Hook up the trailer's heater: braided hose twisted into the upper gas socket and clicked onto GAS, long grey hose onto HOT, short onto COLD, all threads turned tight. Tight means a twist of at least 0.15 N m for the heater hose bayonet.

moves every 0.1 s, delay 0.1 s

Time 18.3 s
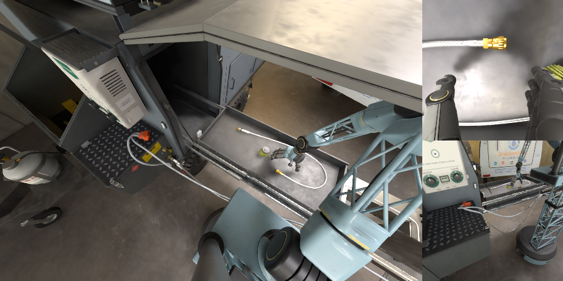C559 R630730344500600500422500562152t500408676i530590678m500590678r470590678e627552304

hold
R503494506t500503500i500497500m500497500r500497500
R509485515500499500500t500507500i500493500m500493500r500493500
R515474529500496500500t500510500i500490500m500490500r500490500
R520466542500492500500t500510499i500490499m500490499r500490499
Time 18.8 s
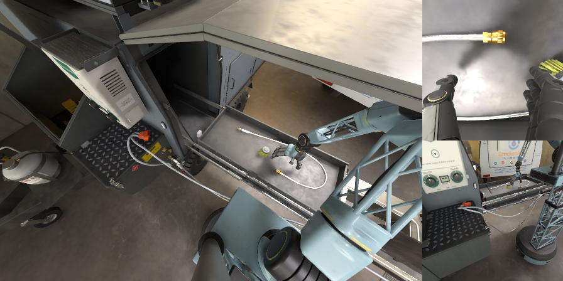C559 R633726347500600500421500561148t500413677i530584679m500584679r470584679e628551302

R520465553500485500500t500509499i500490499m500490499r500490499
R517469559500478500500t500507500i500490500m500490500r500490500
R513476560500473500500t500507500i500490500m500490500r500490500
R510481558500471500500t500507500i500489500m500489500r500490500
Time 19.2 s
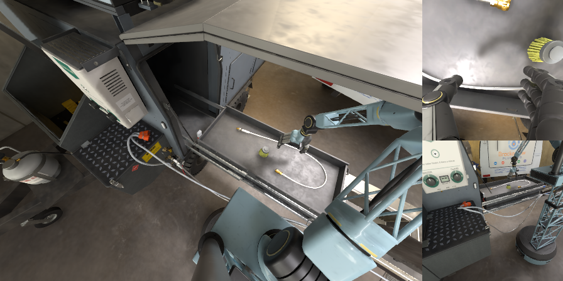C559 R640713368500600500409500541124t500423676i530571678m500571678r470571678e634552297

R508484556501470500500t500507500i500489500m500489500r500489500
R507485554501470500500t500508499i500489500m500489500r500489500
R507484553501470500500t500508499i500489500m500489500r500489500
R506484551501470500500t500509500i500489500m500489500r500489500
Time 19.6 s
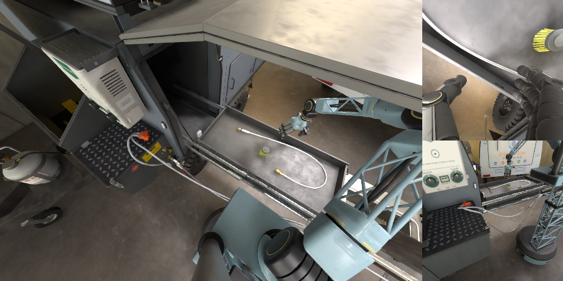C559 R644706390500600500400500501102t500432676i530558678m500558678r470558678e638562301

R506484550501470499500t500509500i500489500m500489500r500488500
R506484547501470499500t500510500i500489500m500489500r500488500
R507484546500469499500t500511500i500488500m500488500r500488500
R506483546500469500500t500510500i500488500m500488500r500489500
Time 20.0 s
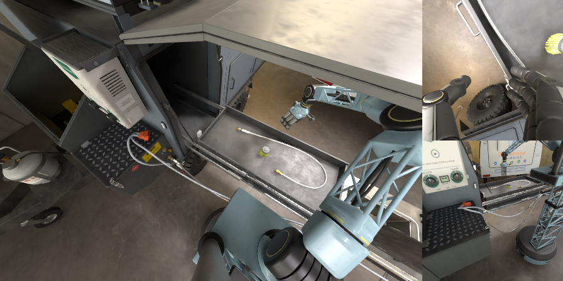C559 R647699410500600500409500459079t500442676i530544678m500544678r470544678e639574308

R506484545501470500500t500510500i500488500m500488500r500489500
R506484545501471499500t500510500i500495500m500495500r500495500
R506485541501473499500t500511500i500495500m500495500r500495500
R504487537501476499500t500512500
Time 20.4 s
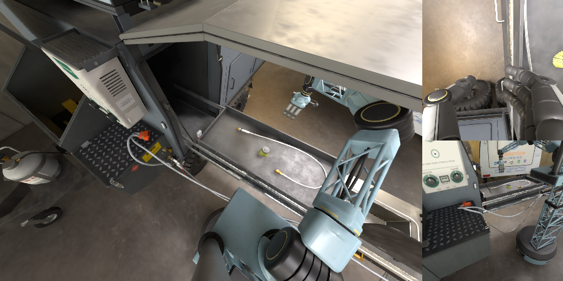C559 R649693428500600499433499426056t500454676i530533678m500533678r470533678e635587318

R503490528501481499500t500512500i500498500m500498500
R502492520500486499500t500510498i500494499m500494499r500494499
R502495512500491499500t500501500i500499500m500499500r500499500
Rt500501500i500501500m500501500r500501500
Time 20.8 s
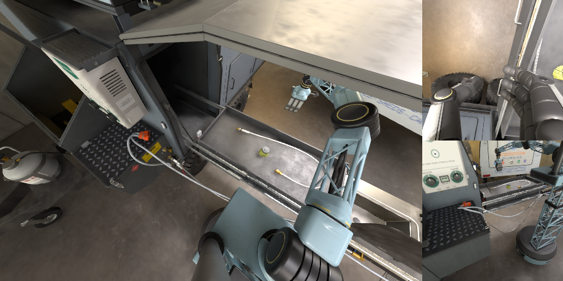C559 R651689438500600499453499411039t500466675i530528678m500528678r470529678e627597327

Rt500501500
Rt500502500
R500499500
B500500499
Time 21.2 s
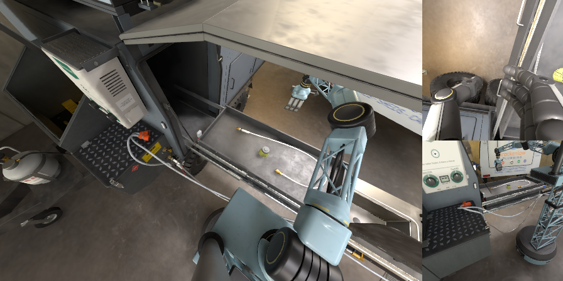C559 R651689439500600500455500411040t500467676i530530678m500530678r470530678e625599329

B499500493
B498500483
B497500470
R503500498 B497500458
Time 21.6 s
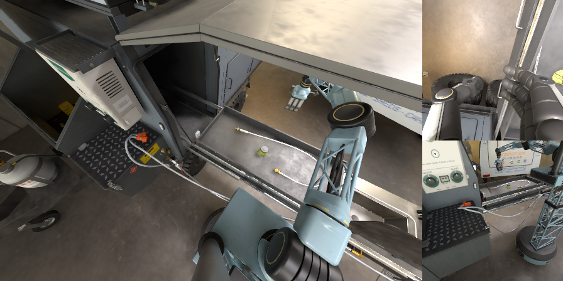C559 R651688439501600500455500411040t500467676i530530678m500530678r470530678e625598329

B496500448
B495500439
R501499499 B494500432
B493500425
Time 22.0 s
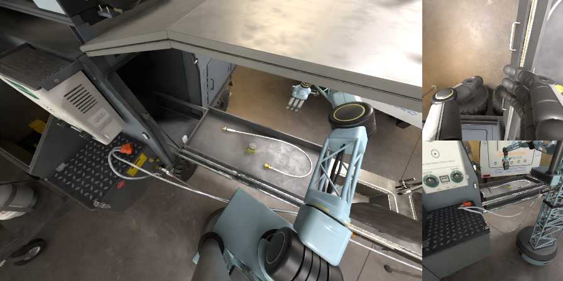C559 R651689439501600500455500411040t500467676i530530678m500530678r470530678e623598330

B493501421
R501500499 B493501419
B493501420
B493501424
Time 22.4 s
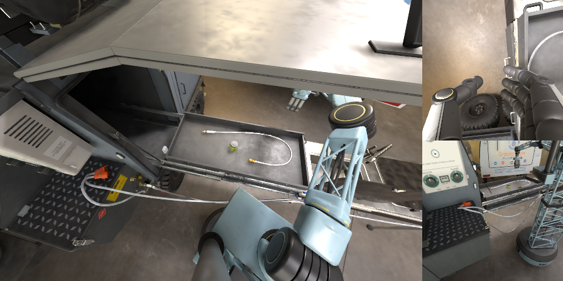C559 R652689439500600500455500411040t500467676i530530678m500530678r470530678e623598331

B494500428
B494500434
R499500501 B495500441
B496500450
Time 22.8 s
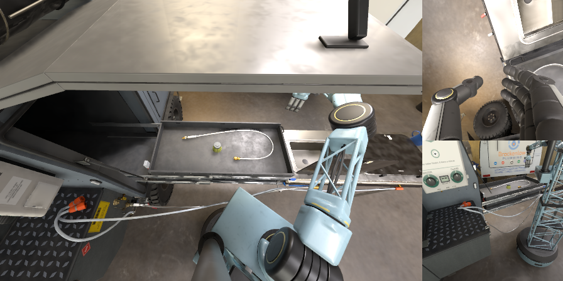C559 R652689439500600500455500411040t500467676i530530678m500530678r470530678e624598330

R498499500 B497500461
R498500501500500500500 B497500473
B498500486
R497499501 B496500495
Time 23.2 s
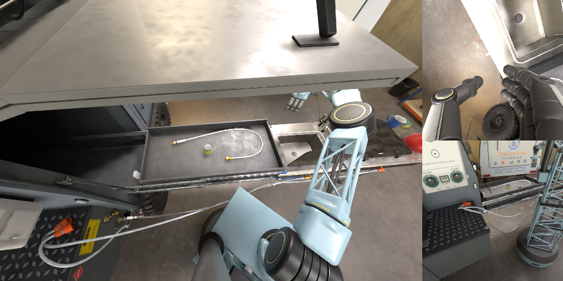C559 R651689439500600500455500411040t500467676i530530678m500530678r470530678e625598329

B486500500
B470500501
B455500501
B444500500
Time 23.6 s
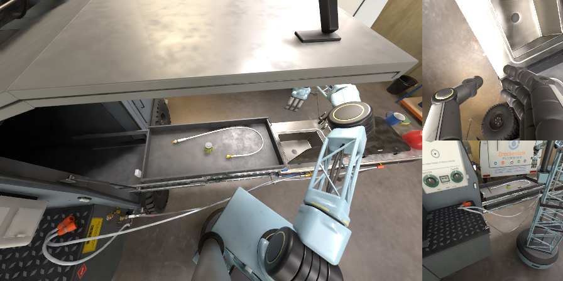C559 R650689439500600499455499411040t500467676i530530678m500530678r470530678e626599330

B438500500
B435500500
B437500500
B442500500
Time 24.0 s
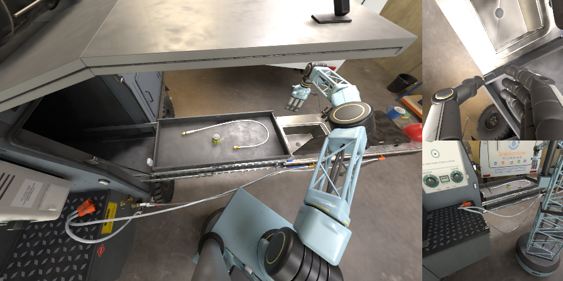C559 R651689439500600500455500411040t500467676i530530678m500530678r470530678e627599331

B452500500
R501502501 B465500500
B481500500
B494500503
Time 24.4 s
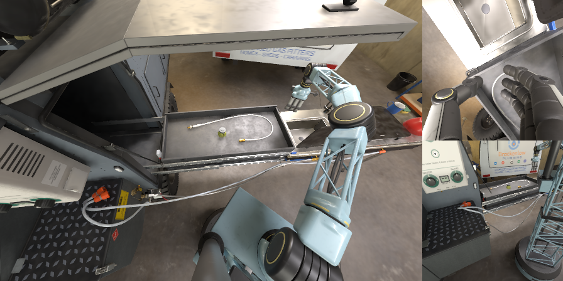C559 R651688439500600500455500411040t500467676i530530678m500530678r470530678e626598329

B499500511
B499500523
R496499500 B497500535
B497500545
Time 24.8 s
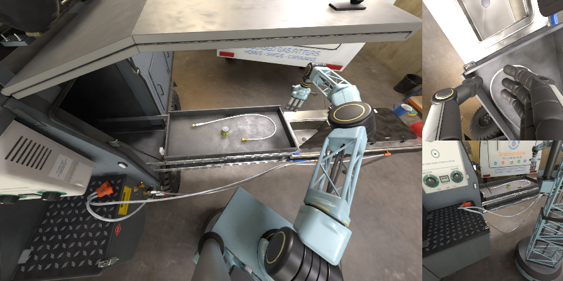C559 R651689439500600500455500411040t500467676i530530678m500530678r470530678e627599328

R498500501 B496500554
B495500563
R498499500 B494500570
B494500576
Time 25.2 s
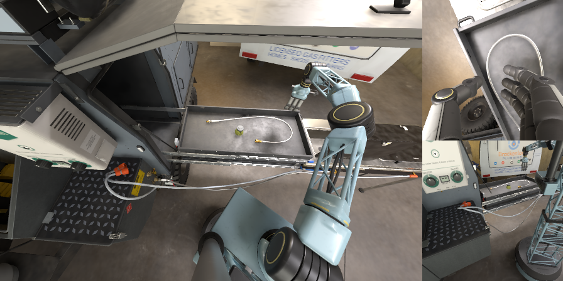C559 R650689439500600500455500411040t500467676i530530678m500530678r470530678e628598327

B494500579
B494500581
B493500581
B493500579
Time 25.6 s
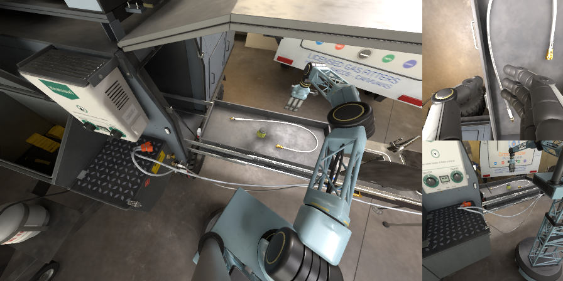C559 R650689439500600500455500411040t500467676i530530678m500530678r470530678e625598329

B494500576
B494500571
B495500564
B495500555
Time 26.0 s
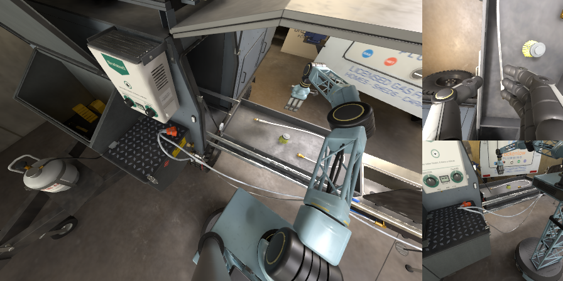C559 R650689439500600500455500411040t500467676i530530678m500530678r470530678e628598327

R501499499 B496500546
B497500535
R502500499 B498500524
R503500499 B499500512
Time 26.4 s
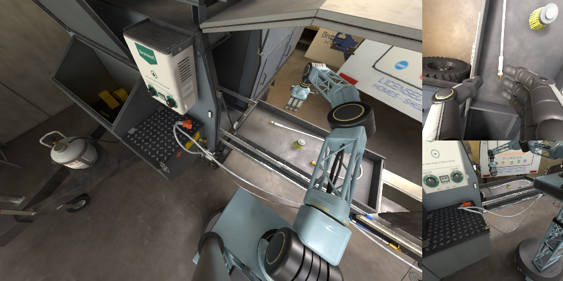C559 R650688439500600500455500411040t500467676i530530678m500530678r470530678e626598328

R504500499
hold
hold
hold
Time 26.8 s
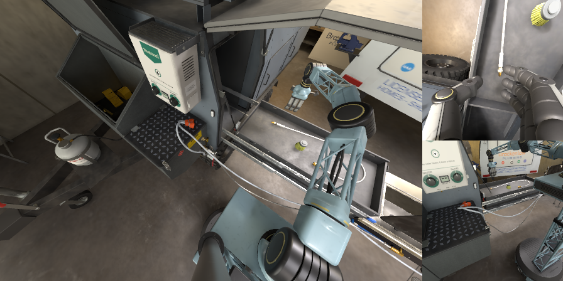C559 R651688439500600500455500411040t500467676i530530678m500530678r470530678e625598329

hold
R501503500e500503500
R501510500e500510500
R500519500e500518500
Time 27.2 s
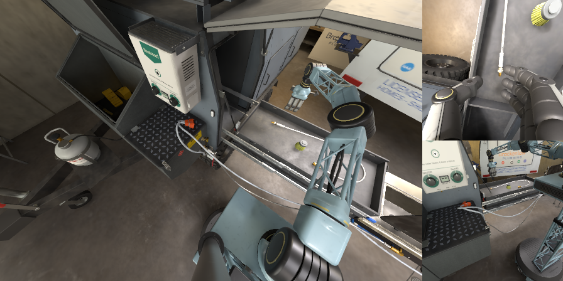C559 R651689439500600500455500411040t500467676i530530678m500530678r470530678e626599329

R499526500e500523500
R500525500e500522500
R500519499e500519500
R500519499e500520499
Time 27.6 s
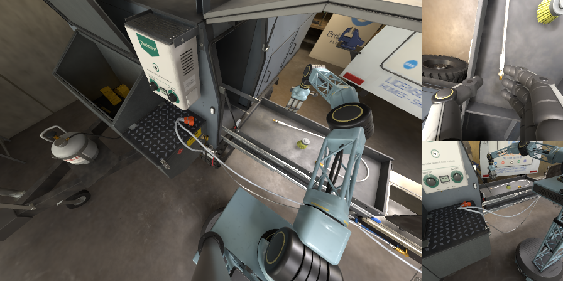C559 R651691439500600500455500411040t500467676i530530678m500530678r470530678e625599329

R499519500e500522500
R499516500e499519500
Re499508500
hold
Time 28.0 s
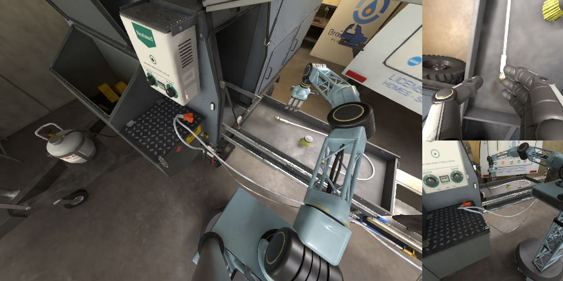C559 R651688439500600500455500411040t500467676i530530678m500530678r470530678e625598329

hold
hold
hold
R497511496
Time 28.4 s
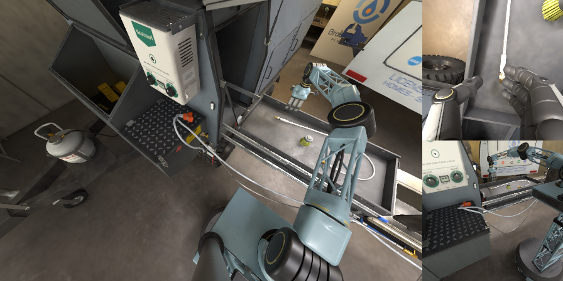C559 R651688439500600500455500411040t500467676i530530678m500530678r470530678e625598329

R493522493
R490533489
R488536489
R488537488
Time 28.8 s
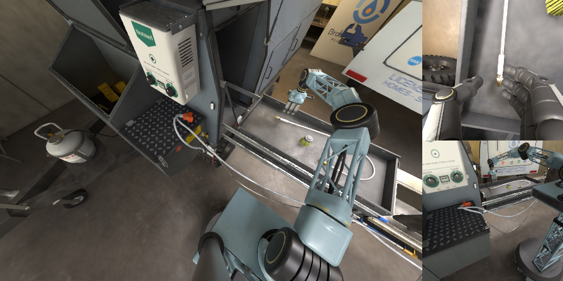C559 R648698436500600500455500411040t500467676i530530678m500530678r470530678e627598327

R490534490
R493528493e506509497
R496522495e505510498
R498518498
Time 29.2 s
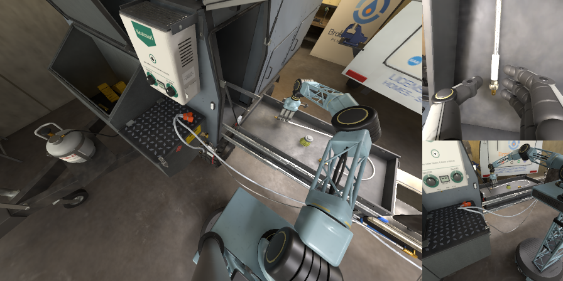C559 R644711433500600500455500411040t500467676i530530678m500530678r470530678e630601326

R499516499
R498517500
R500515500
R500509500
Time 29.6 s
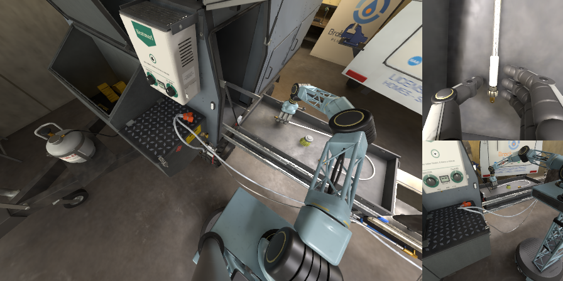C559 R644717433500600500455500411040t500468675i530530678m500531678r470531678e630605327

hold
hold
R500504499r500500501
R500502499m500500501
Rt500500501i500500501
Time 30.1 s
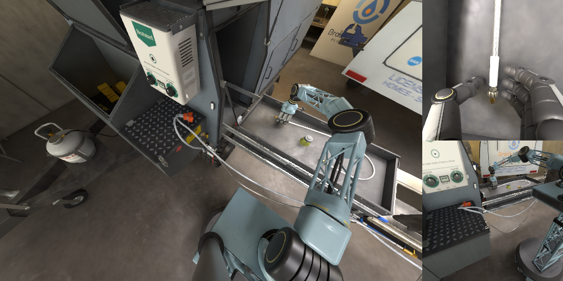C559 R644717433500600500455500411040t500467675i530530678m500530678r470531678e630605327

hold
R500502500t500500501
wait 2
Rt500504500i500496500m500496500r500496500
Rt500506500i500494500m500494500r500495500
